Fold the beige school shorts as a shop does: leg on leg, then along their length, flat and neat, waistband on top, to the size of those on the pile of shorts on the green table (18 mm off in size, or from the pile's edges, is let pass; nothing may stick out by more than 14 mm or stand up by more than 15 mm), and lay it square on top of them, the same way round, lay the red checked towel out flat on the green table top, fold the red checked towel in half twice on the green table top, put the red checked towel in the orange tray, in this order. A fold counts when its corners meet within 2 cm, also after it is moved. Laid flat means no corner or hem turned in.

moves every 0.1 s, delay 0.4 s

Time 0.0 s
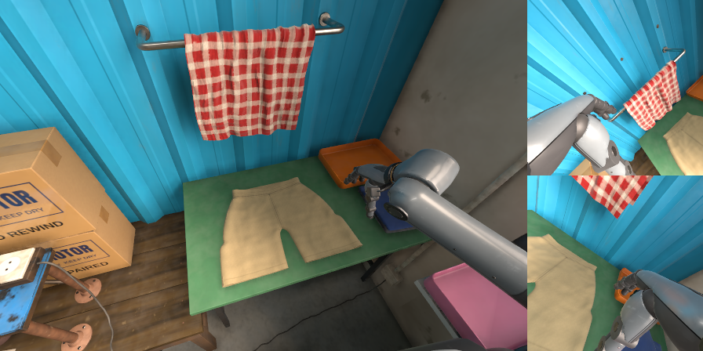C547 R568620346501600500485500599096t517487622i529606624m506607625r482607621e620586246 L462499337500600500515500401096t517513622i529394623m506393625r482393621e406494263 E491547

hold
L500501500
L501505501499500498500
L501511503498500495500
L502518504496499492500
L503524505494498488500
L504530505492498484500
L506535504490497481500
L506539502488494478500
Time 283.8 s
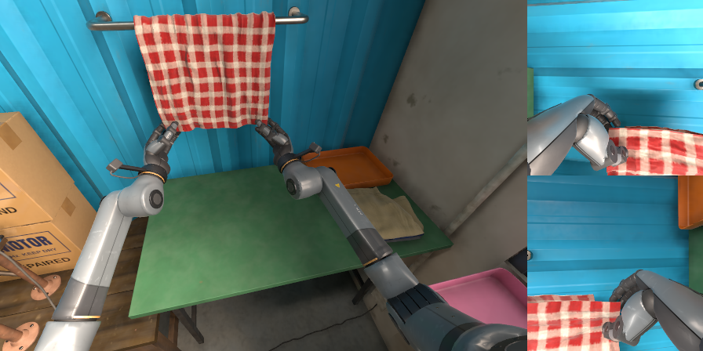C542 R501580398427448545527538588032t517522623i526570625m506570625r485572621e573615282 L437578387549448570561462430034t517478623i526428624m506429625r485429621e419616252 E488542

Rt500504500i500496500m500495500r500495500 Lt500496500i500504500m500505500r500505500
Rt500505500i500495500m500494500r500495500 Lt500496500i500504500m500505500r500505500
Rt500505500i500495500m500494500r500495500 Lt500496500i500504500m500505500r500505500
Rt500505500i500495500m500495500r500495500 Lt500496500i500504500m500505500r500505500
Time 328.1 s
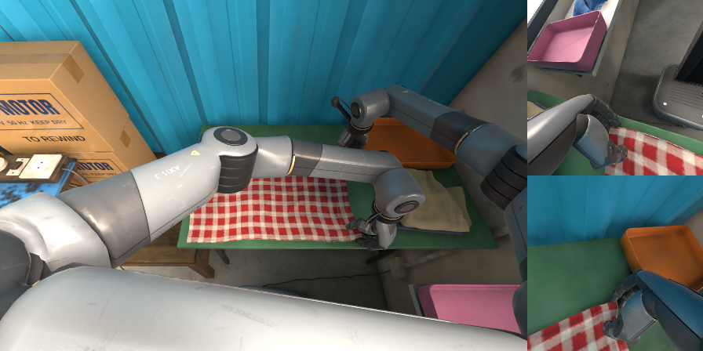C558 R567652369462589474573546551032t517523624i526571625m506572625r485570621e598568290 L565653299464588530432453556031t517477623i526430625m506430624r485430621e486575305 E508558

R501502500502500495500 L501499500497500497500
R501501500503500495500i500504500m500499500 L501499500497500497500e496497504
R502501501503500496500i500503500m500498499 L501499499497500496500
R502501501503500496500i500501500m500497499 L502499499497500496500e495498503
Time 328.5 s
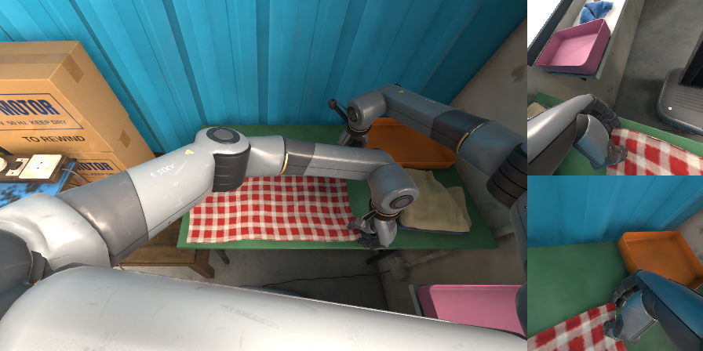C558 R568652369468592479576539553033t517523624i526572625m506574626r485570621e599567290 L566653299469592526429460558031t517477623i526429625m506430624r485430621e483576306 E508558

R502499501502501496500m500497499e500500499 L502499498497500497500
R501495500501500497500i500499500 L501495499e499495503
R500492500i500497499 L501491499e500490505
R501488501i500496499 L501488499e500491504
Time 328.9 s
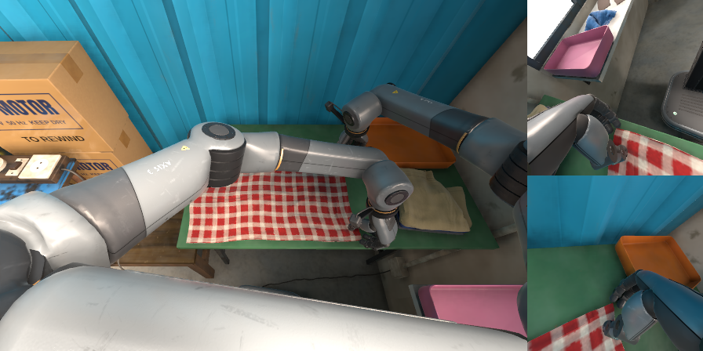C558 R569652370474595483578531554033t517523624i526574625m506572626r485570621e599565290 L567652298474594522427466560031t517477623i526430624m506430624r485430621e481575308 E508558

R501486501 L501486499e499493503
R501484501i500498500 L501485499e499491504
R501485501 L501485499
R501487500 L500487499
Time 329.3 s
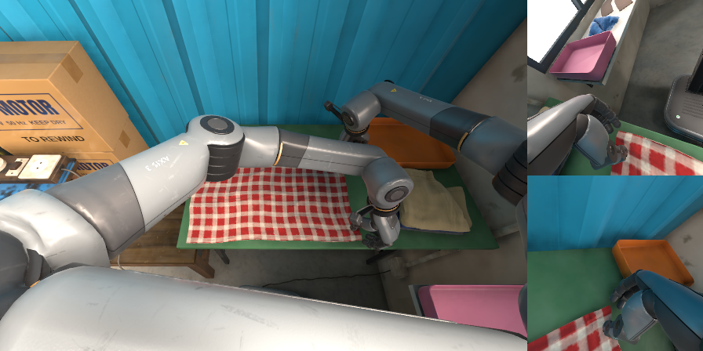C558 R569650370477596484579528554031t517523624i526572625m506570625r485570621e600565290 L567649297476595520427469560031t517477623i526430624m506430624r485430621e480573309 E508558

R501489500 L500489499
L500494500
R499498500
hold
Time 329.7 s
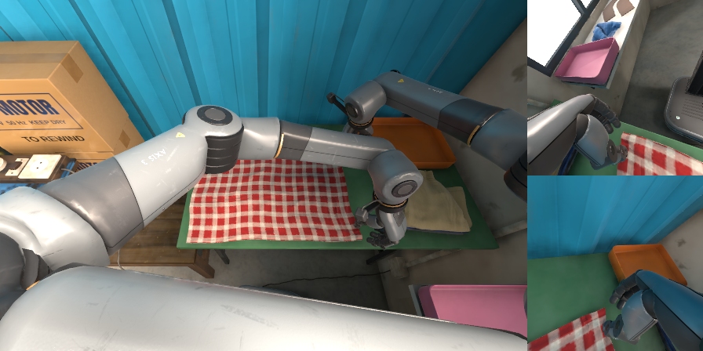C558 R570643370477596484579528555030t517523624i526570625m506570625r485570621e601561290 L568643297476595520427469560031t517477623i526430624m506430624r485430621e480569311 E508558

hold
R500500500
hold
L500500499
hold
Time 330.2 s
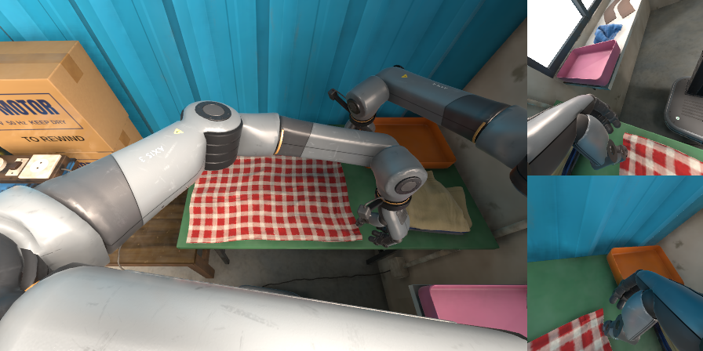C558 R570641370477596484579528555030t517523624i526570625m506570625r485570621e602560289 L568641297476595520427469560031t517477623i526430624m506430624r485430621e480568312 E508558

L500500499
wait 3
B500500505
B500500518
R499500500 B500500536
R497500501 L498500501 B500500547
B500500545
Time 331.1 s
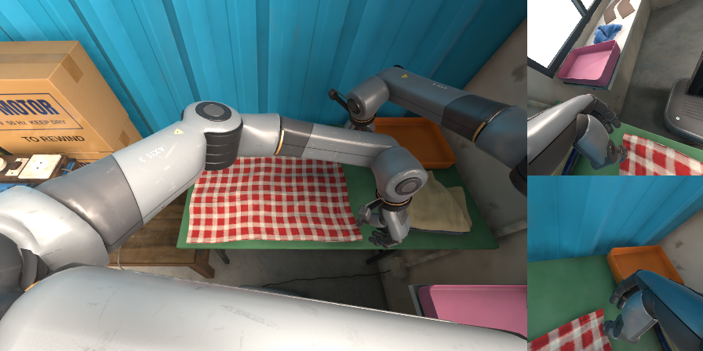C558 R570641370477596484579528555030t517523624i526570625m506570625r485570621e602560289 L568641297476595520427469560031t517477623i526430624m506430624r485430621e480568312 E508558

B500500529
hold
R505500498 L504500497500500500500
hold
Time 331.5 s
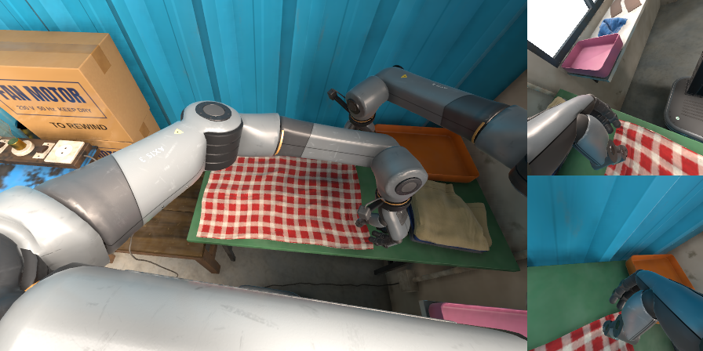C558 R569641370477596484579528555030t517523624i526570625m506570625r485570621e603560287 L568641297476595520427469560031t517477623i526430624m506430624r485430621e481568312 E508558

hold
hold
hold
L499500500
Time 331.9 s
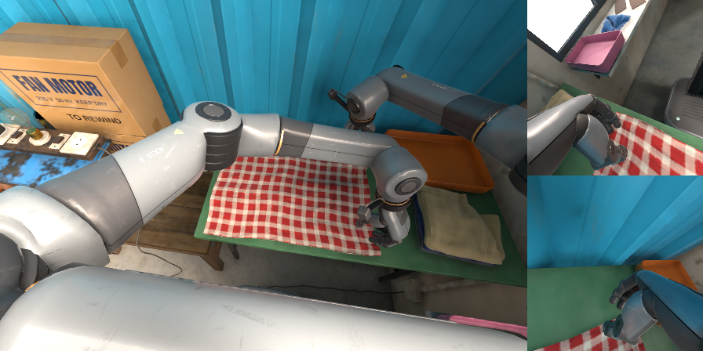C558 R570641370477596484579528554030t517523624i526570625m506570625r485570621e601560290 L568641297476595520427469560031t517477623i526430624m506430624r485430621e479568312 E508558

hold
hold
hold
R502498496500505500500t500496500i500504500m500504500r500505500 L492498501500502500500t500505500i500495500m500495500r499494500
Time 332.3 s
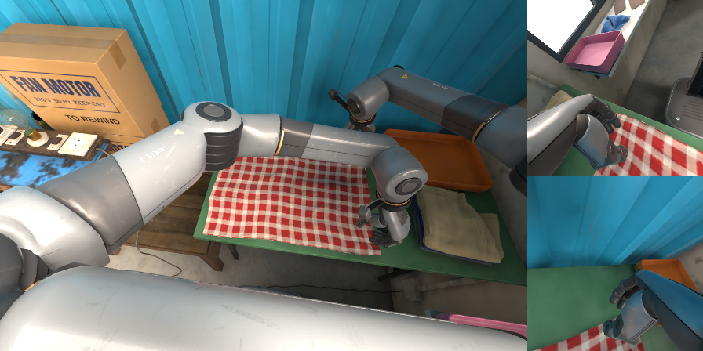C558 R570641370477596484579528554030t517523624i526570625m506570625r485570621e602560289 L568641296476595520427469560031t517477623i526430624m506430624r485430621e480568311 E508558

R504496492500510500500t500490500i501510500m500510500r499510500 L484497502500505500500t500511500i501489500m500489500r499489500
R505495490500511500500t500486500i501514500m500514500r499514500 L480497503500506500500t500514500i501486500m500486500r499487500
R505495490500512500500 L480497503500507500500r499490500
R505495489499513501500 L479497504500508500500
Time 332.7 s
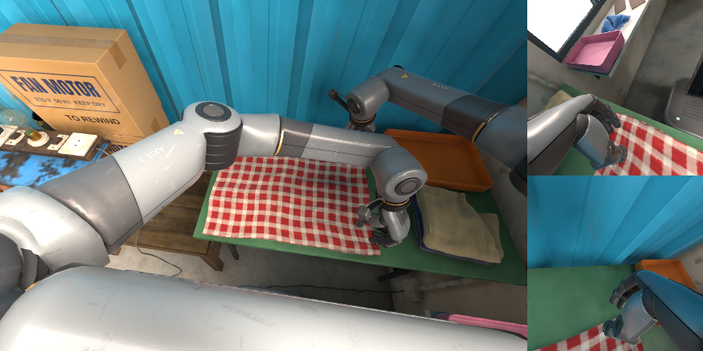C558 R570641370477596484580528554030t517523624i526570625m506570625r485570621e602560289 L568641296476595520427469561031t517477623i526430624m506429624r485430621e480568311 E508558

R505494488499514501500 L477497504500508500500m500499500r500498500
R505494488500514500500 L476496504500508501500
R504494487500514500500 L475496505500508501500
R504494486499515501500 L474496505500509500500
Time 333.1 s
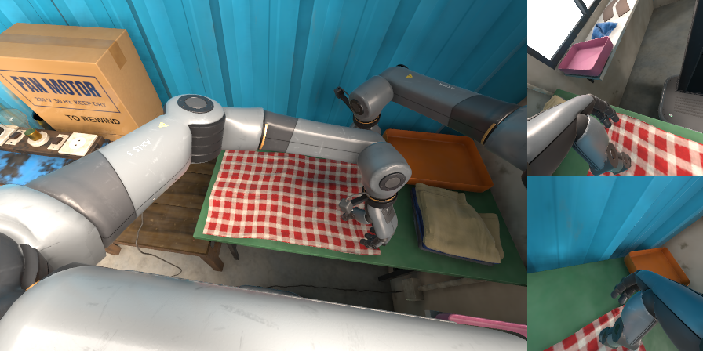C558 R572639366474596489588528539057t517510624i527584625m506584625r484584621e604559288 L559639298479595522433469568058t517490623i527416625m506415624r484416621e473567315 E508558

R503494485499516501500 L474497505500510500500
R502495485500516500500 L474497506500510501500
R501495485500516500500 L473497507500511501500
R501496484500517501500 L472497507500511500500
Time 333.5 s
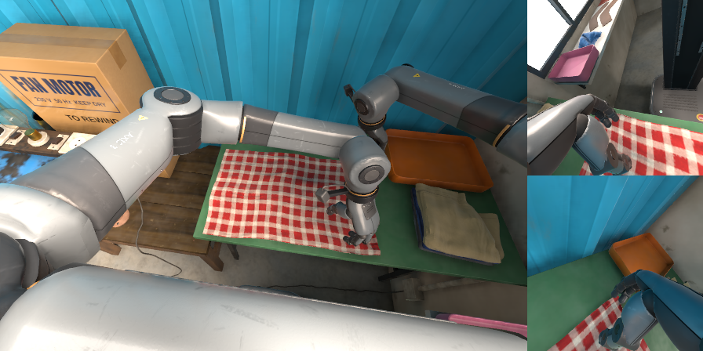C558 R574636361471596495594529518059t516509624i527584625m506585625r484585621e607558285 L548638300482595525442469576060t517492623i527415624m506415624r484415621e464566318 E508558

R500497483500517501500 L472497508500511500500
R498498483499517500500 L473497508500512501500
R498499482499517500500 L473497508500513501500
R497499481500517500500 L473497509500513501500
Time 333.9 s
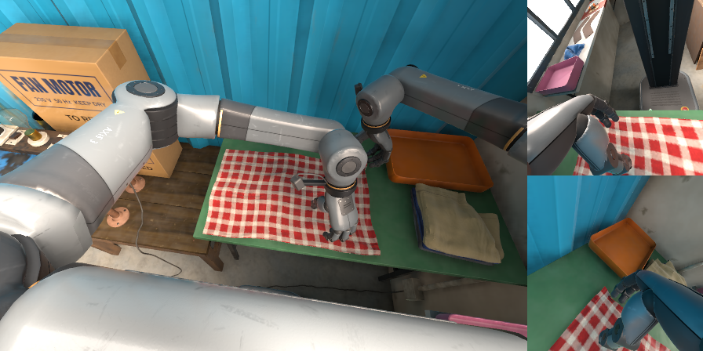C558 R575634354470595502595530494059t516509624i527584625m506585625r484585621e610557283 L537636303486595528456469584060t517492623i527415624m506415624r484415621e454564320 E508558

R495499480500517500500 L473497510500514501500
R492500479500517500500 L473498510500514500500
R490500478500518500500 L473498509500514500500
R488500478500518500500 L474498510500515501500
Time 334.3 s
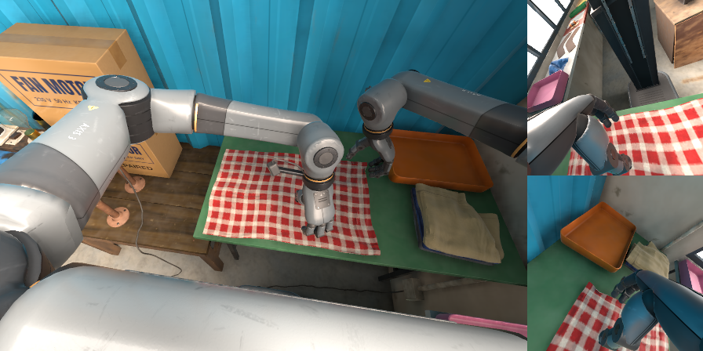C558 R575633347471595510590531469059t517509624i527584625m506585625r484585621e612557280 L525635306492595530472469591060t517492623i527415624m506415624r484415621e444562321 E508558

R487500477499518500500 L475499511500515501500
R486500476499518500500 L477499511500515500500
R484500476500519500500 L477499510500516500500
R483500476500519500500 L478499511500516501500
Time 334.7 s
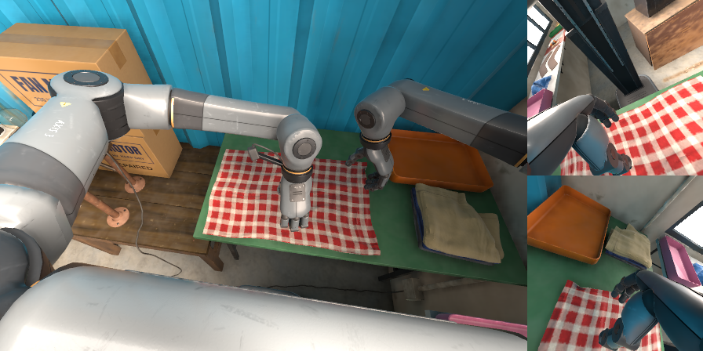C558 R571633338475595518578531446059t517509624i527584625m506585625r484585621e614558277 L513634311498595531493469595060t517492623i527415624m506415624r484415621e434560320 E508558

R481499476500518500500 L479500511500516501500
R480500476499518500500 L480500512500516501500
R479500477499518500500 L482500514500517500500
R479500478500517500500 L483501517500518500500
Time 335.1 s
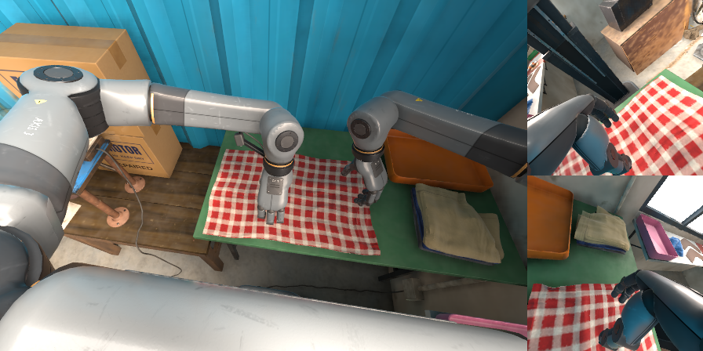C558 R564633327481595524560531426059t517509624i527584625m506585625r484585621e615561275 L503633315506595530516469594060t517492623i527415624m506415624r484415621e427557319 E508558

R478500479500517500500 L483502520499518501500
R478500480500517500500 L484502521499518502500
R478500482500517500500 L486501523499518502500
R479499484500517500500 L487501524499518502500
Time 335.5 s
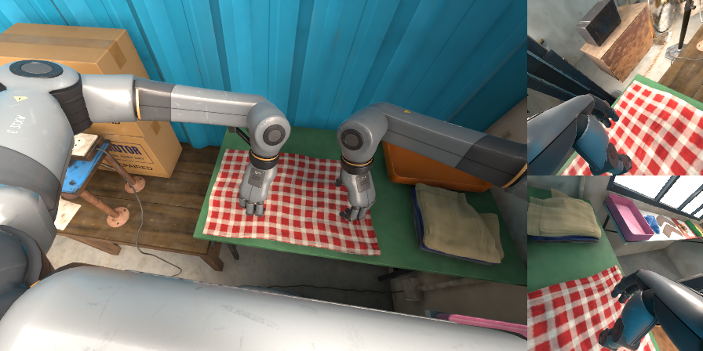C558 R556633317488595528538531413059t517509624i527584625m506585625r484585621e615564274 L495633321513595527540470587060t517492623i527415624m506415624r484415621e422554317 E508558

R478500486500516500500 L487502524499519502500
R478500488499516500500 L488503524498519502500
R478500489499515501500 L489503525498519502500
R477501490499515501500 L490503525499519503500
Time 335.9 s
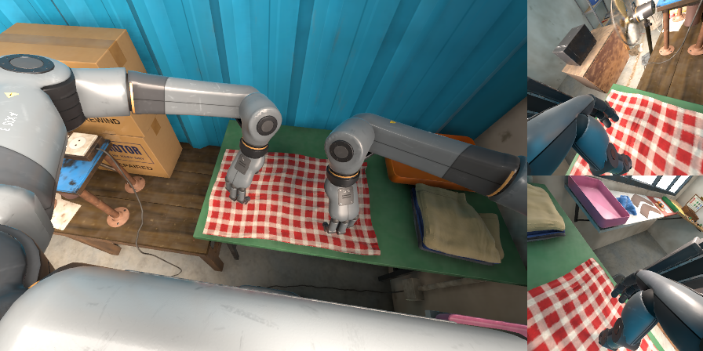C558 R546633309496595531514531406059t517509624i527584625m506585625r484585621e613568274 L488634331518596521563472573060t517492623i527415624m506415624r484415621e421552317 E508558

R475501491499515500500 L491503525499518503500
R474501492499514500500 L492503523499518503500
R473502492498513501500 L491503522500518504500
R471502493497513501500 L491504521500518504500
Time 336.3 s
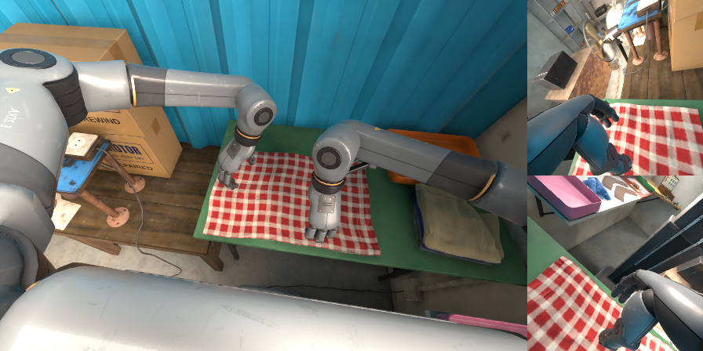C558 R537633303503595530491530405059t517509624i527584625m506585625r484585621e610573276 L483635341520597512582477552060t517492623i527415624m506415624r484415621e422551318 E508558

R471502494497513501500 L493504520499517503500
R471503495498513501500 L494503518500516503500
R470503495498513502500 L493503516500516504500
R470503496497512502500 L493504515500516504500
